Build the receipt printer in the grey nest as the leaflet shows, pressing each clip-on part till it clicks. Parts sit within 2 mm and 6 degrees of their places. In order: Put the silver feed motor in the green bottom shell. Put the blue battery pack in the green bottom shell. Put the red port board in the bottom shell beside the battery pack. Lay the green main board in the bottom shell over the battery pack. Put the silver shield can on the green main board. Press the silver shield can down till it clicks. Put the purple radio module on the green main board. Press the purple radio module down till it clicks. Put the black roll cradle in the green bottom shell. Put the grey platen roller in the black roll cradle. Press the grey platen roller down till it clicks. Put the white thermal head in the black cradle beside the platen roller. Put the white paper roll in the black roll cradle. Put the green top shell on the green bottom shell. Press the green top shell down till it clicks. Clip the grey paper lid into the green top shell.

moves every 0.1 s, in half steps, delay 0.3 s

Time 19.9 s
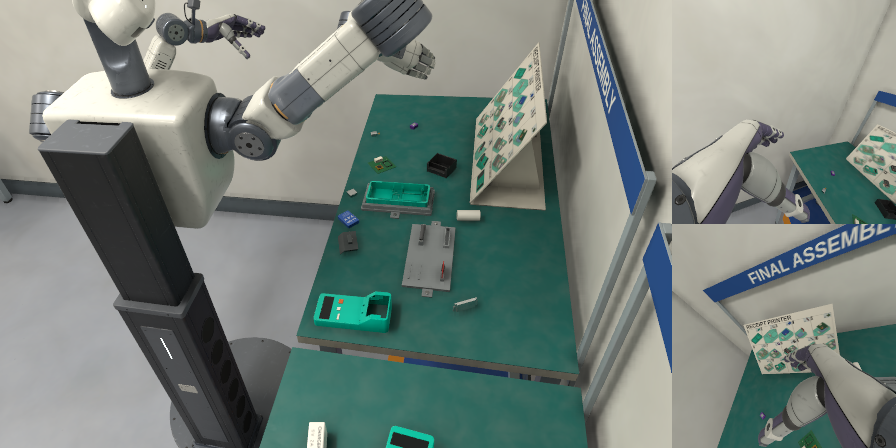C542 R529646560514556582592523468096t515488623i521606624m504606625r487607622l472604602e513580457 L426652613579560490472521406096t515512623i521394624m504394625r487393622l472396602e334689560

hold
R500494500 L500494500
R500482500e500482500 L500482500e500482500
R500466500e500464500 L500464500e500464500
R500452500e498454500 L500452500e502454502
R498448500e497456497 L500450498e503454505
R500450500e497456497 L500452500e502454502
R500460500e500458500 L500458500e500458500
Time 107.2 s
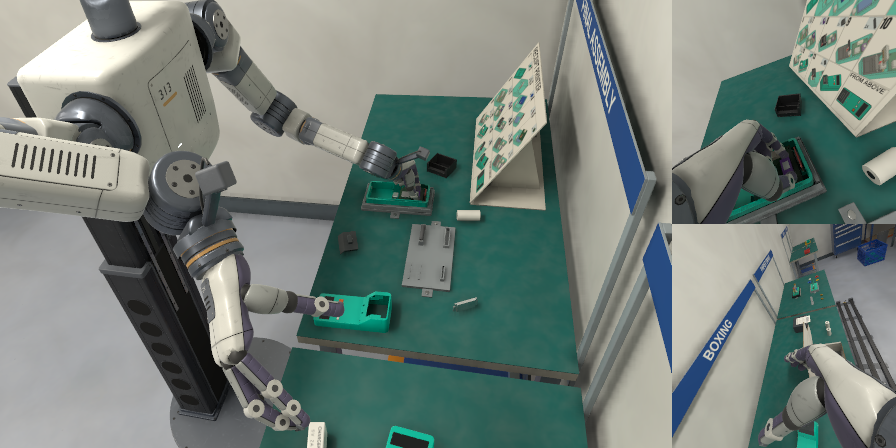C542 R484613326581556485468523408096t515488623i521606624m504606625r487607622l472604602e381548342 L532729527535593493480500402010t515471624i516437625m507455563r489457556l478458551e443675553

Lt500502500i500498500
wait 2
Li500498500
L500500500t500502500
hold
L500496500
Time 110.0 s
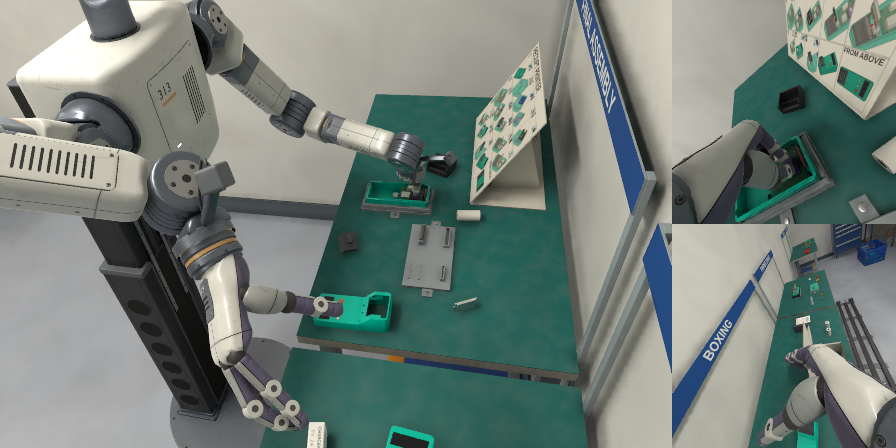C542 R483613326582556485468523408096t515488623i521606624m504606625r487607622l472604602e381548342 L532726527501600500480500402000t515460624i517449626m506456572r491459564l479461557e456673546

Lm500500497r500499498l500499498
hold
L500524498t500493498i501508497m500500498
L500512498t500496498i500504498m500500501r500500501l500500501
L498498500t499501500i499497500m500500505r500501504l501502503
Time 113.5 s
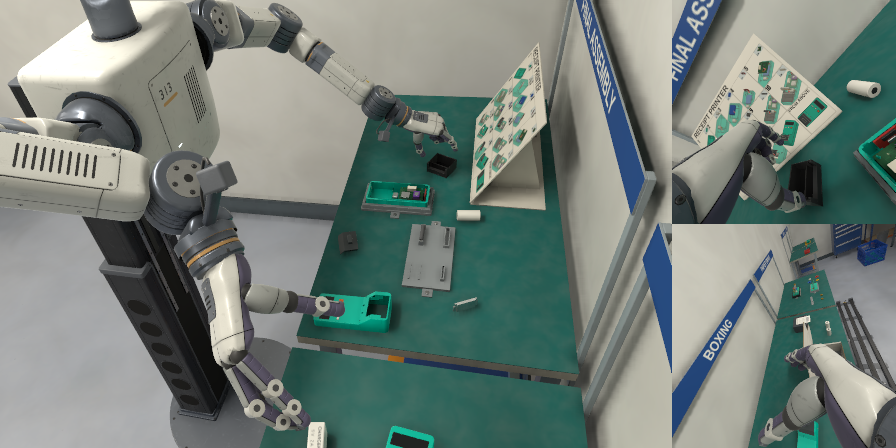C542 R484613326581556485468523408096t515488623i521606624m504606625r487607622l472604602e381548342 L550717558534593514409529528052t515499625i515407626m506457574r490460566l479461560e449635589

L511512515517524514500
L508514510515520516500
L507514508515516516500
L505516507514512511500
L503516505510508508500
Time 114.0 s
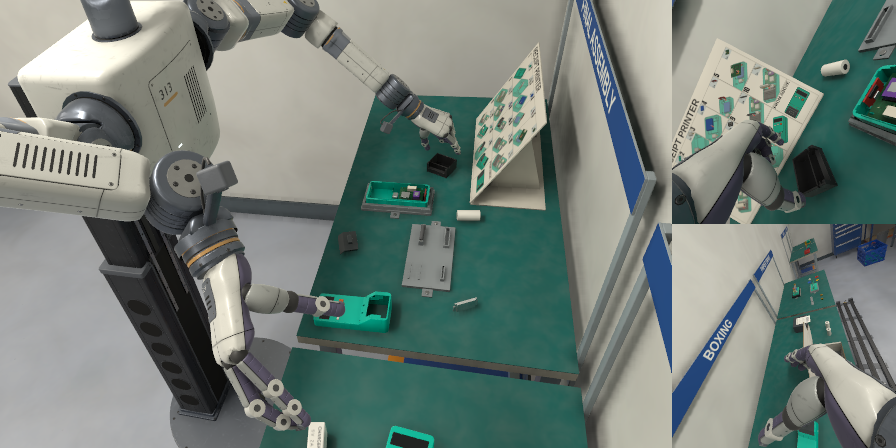C542 R484613326581556485468523408096t515488623i521606624m504606625r487607622l472604602e381548343 L554721563526594521417511554052t515499625i515407626m506457574r490460566l479461560e461625587

L500512502
hold
hold
L500500500500502500500
hold
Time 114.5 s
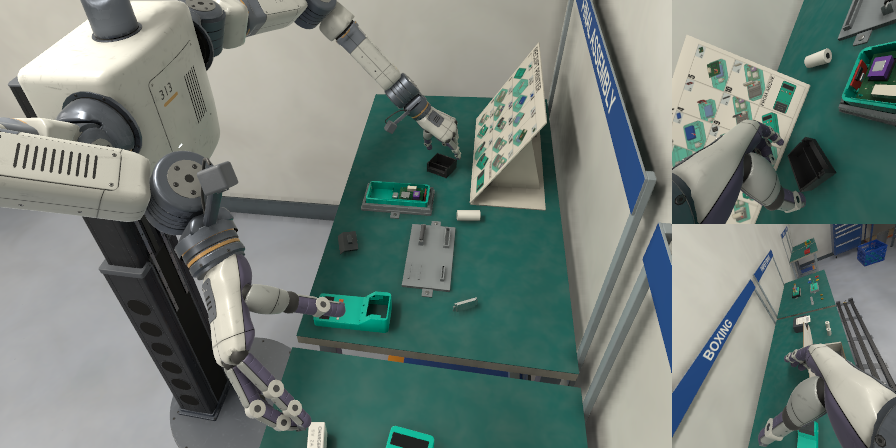C542 R484613326581556485468523408096t515488623i521606624m504606625r487607622l472604602e381548343 L555724564521594527421500561052t515499625i515407626m506457574r490460566l479461560e473618581

L500500500500500500500
hold
hold
hold
L498506498
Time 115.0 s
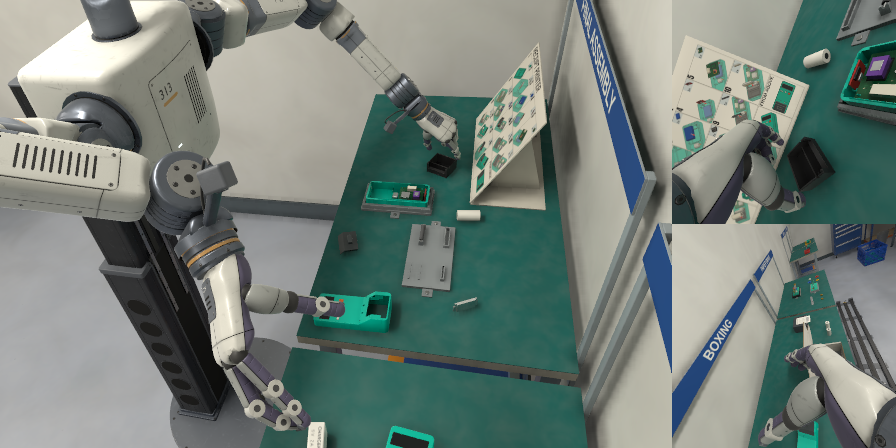C542 R484613326581556485468523408096t515488623i521606624m504606625r487607622l472604602e381548342 L555724564521594527421500562052t515499625i515407626m506457574r490460566l479461560e473618581

L498514498
L500522498
L500528500t500496500i500504500
L500524500i500509500
L500516500t500496500
L500508500t500496500i500503500
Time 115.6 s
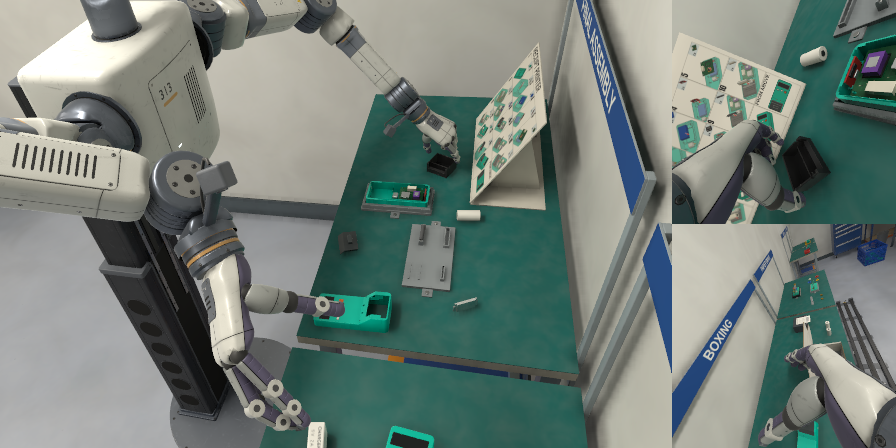C542 R484613326581556485468523408096t515488623i521606624m504606625r487607622l472604602e381548342 L555727564521594527421500562052t515499625i515407626m506457574r490460566l479461560e473620581

Lt500496500i500502500
L500500500t500496500
Lt500499500i500500499
Lt500496500i500505500m500500498r500500498l500499499
Lt500491500i500509500m500500497r500500497l501500497
Lm500500497
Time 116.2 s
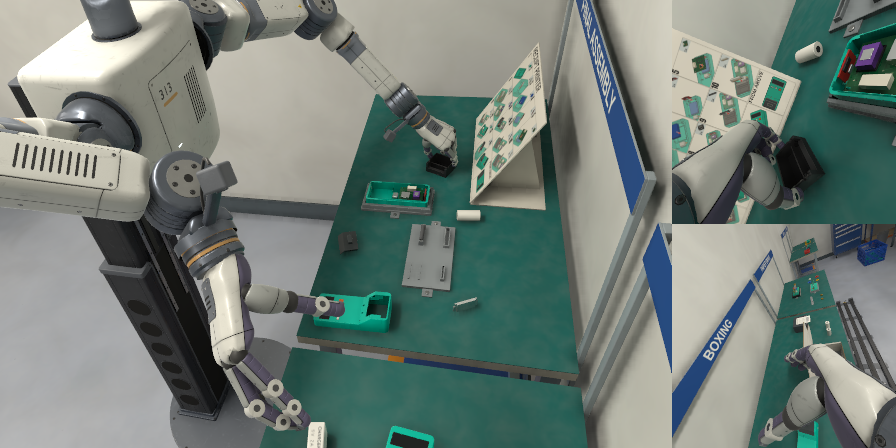C542 R484613326581556485468523408096t515488623i521606624m504606625r487607622l472604602e381548342 L554730564521594527421500562042t515493625i515415626m506457574r490460566l479461560e473624579

Lt500489500i500510500m500500497r500500497l501500497
L500498500i501510499m500500497r500500497l501500497
L500490500498496500500m500500497r500500497
L498478500496490499500m500500497r500500497l500500498
L495470497494478501500e475494521
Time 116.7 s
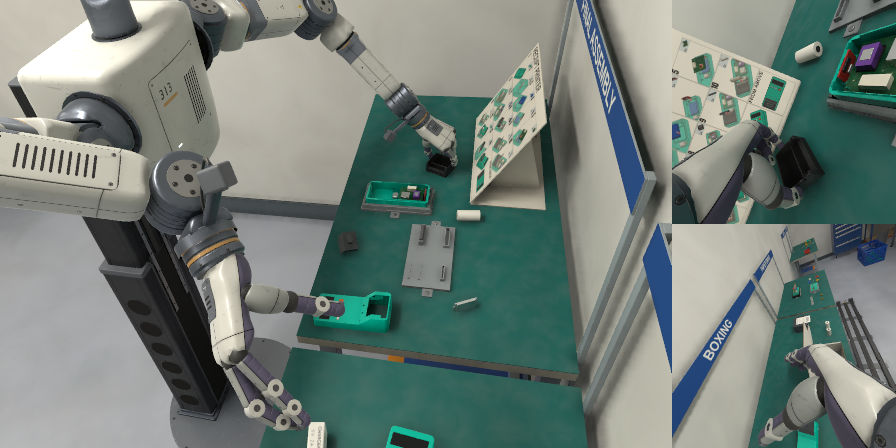C542 R484613326581556485468523408096t515488623i521606624m504606625r487607622l472604602e381548342 L554730564521594527421500562041t515492625i515416626m506457571r490460563l479461557e473624579

L490466492491470502500m500500497r500499497l500499498e466502525
L482468488491466502500e464504525
L478470487491462502500m500500497l500499498
L475472484492462500500r499499498
L473476482492464500500
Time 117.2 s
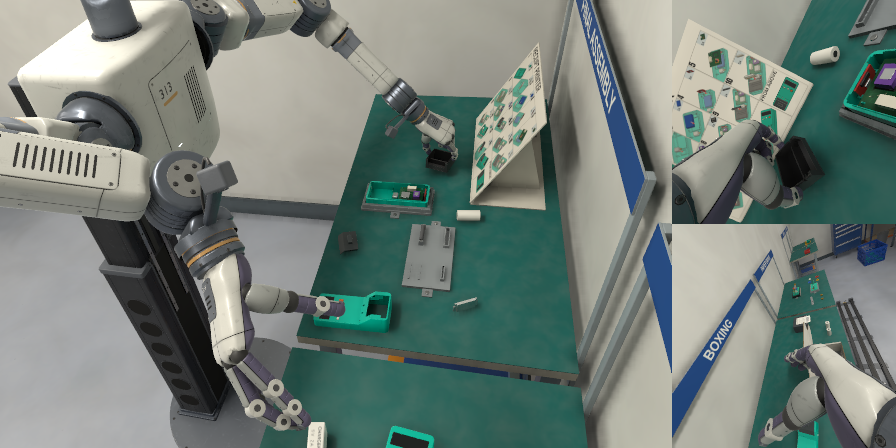C542 R484613326581556485468523408096t515488623i521606624m504606625r487607622l472604602e381548342 L553724563516595525412502547041t515492625i515417625m506456566r491460558l479460553e466623585

L471480481493464503500m500499499l500499499
L472484479493462503500
L470488479495462503500t501490500m500499499r500498499
L470488479495462503500
L468490479497464503500
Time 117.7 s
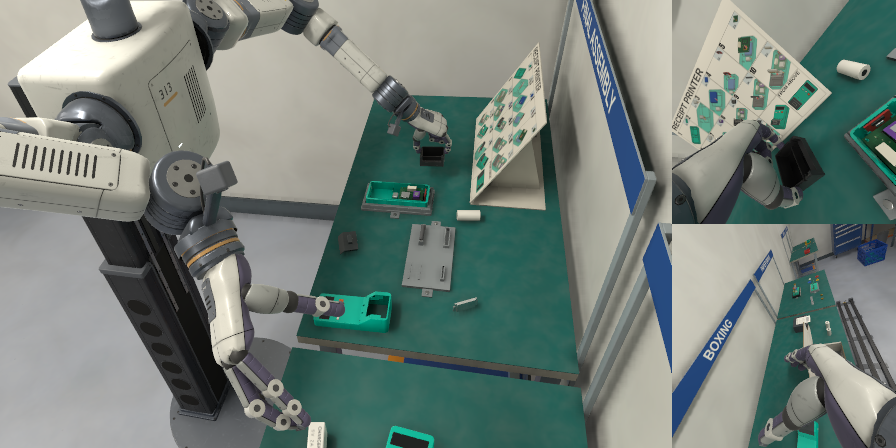C542 R484613326581556485468523408096t515488623i521606624m504606625r487607622l472604602e381548342 L545717558506597522401503514041t515492625i515417625m506456564r490459556l478459551e461623588

L468492479497464503500
L470492479499464504500
L468492479499462506500
L466496478499462506500e517508487
L468496479501464504500
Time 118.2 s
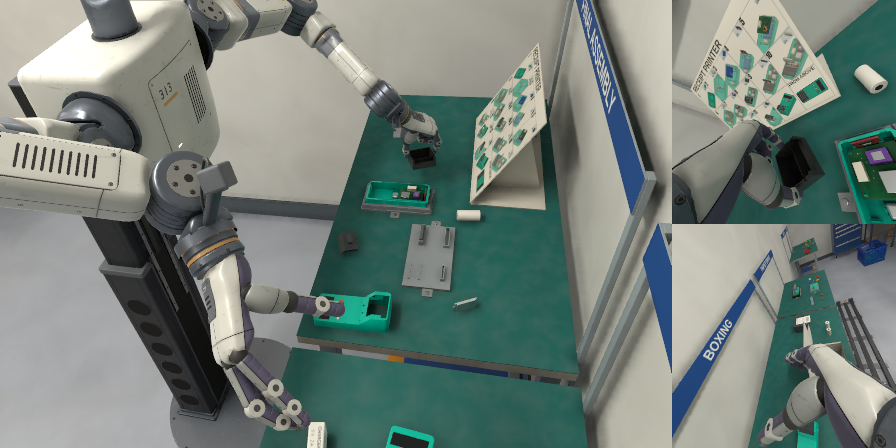C542 R484613326581556485468523408096t515488623i521606624m504606625r487607622l472604602e381548342 L536714553497598519402501479041t515492625i515417625m506455563r490457556l478459551e461625587

L470496479501464504500
L468498479501462506500
L466500478503462507500
L466502478505462507500
L468502479505464507500
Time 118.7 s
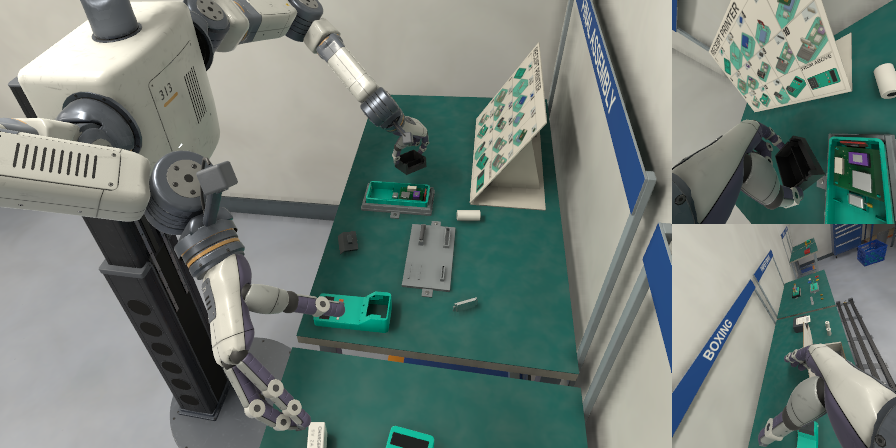C542 R484613326581556485468523408096t515488623i521606624m504606625r487607622l472604602e381548343 L527713547487598516415497447041t515492625i515417625m506455563r490457556l478459551e465628584

L470502479505464507500
L468504479505464507500
L468506479507464506500
L468508479507464508500
L470512479508462508500e517524469
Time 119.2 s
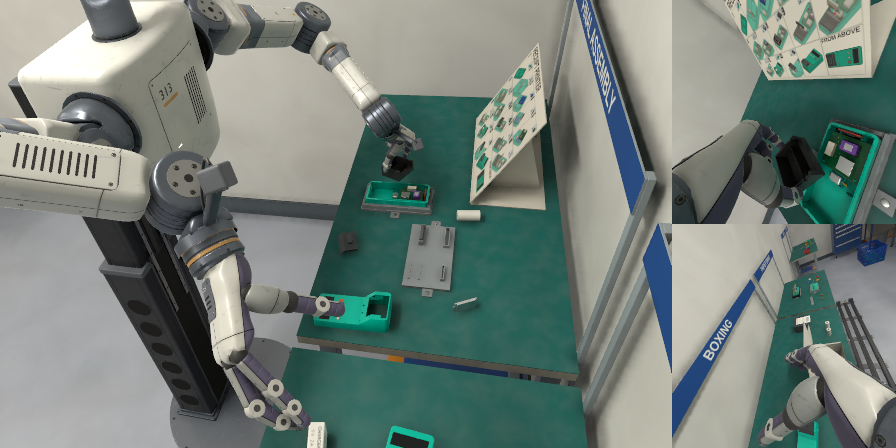C542 R484613326581556485468523408096t515488623i521606624m504606625r487607622l472604602e381548343 L519713542477597513436495423041t515492625i515417625m506455563r490457556l478459551e469633579

L471518481508462508500
L477522485508466508500
L484524488507476506500
L493520494503488503500
L496514499502494502500
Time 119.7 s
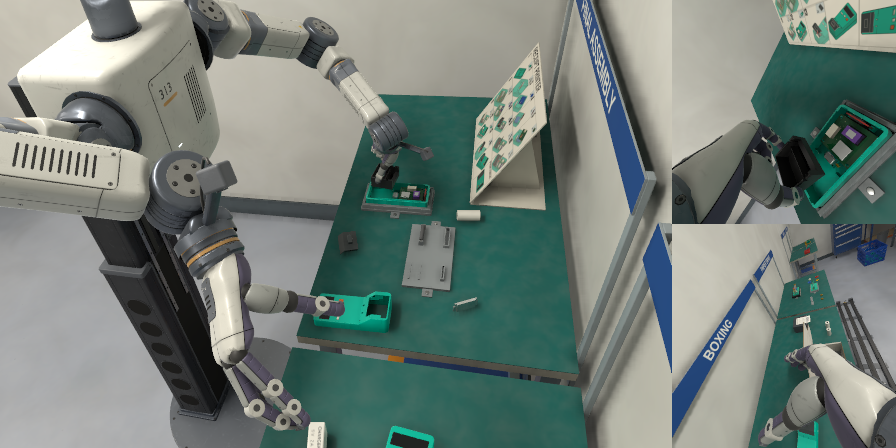C542 R484613326581556485468523408096t515488623i521606624m504606625r487607622l472604602e381548342 L509716536466594509470498405041t515492625i515417625m506455563r490457556l478459551e473642569

hold
L500502500
hold
hold
hold
